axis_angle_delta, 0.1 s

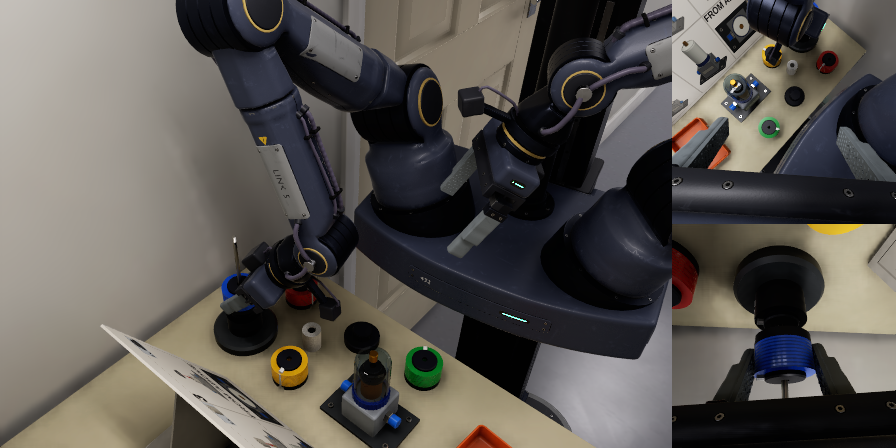R 313 -325 893, 5 -67 -74, 100 8 0, 55. L 211 -40 1103, 22 -43 -88, -88 -47 0, 110. Base. Camera 818 144 1622, -65 -38 -66, -51 86 1

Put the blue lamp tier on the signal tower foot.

right position: 0.0 0.0 -1.8; rotation: 0.85 -0.31 0.43 0.2; gripper: 4.9
left position: 0.0 0.0 0.0; rotation: 0.53 0.81 -0.24 0.1
base: 0.0 0.0 0.0
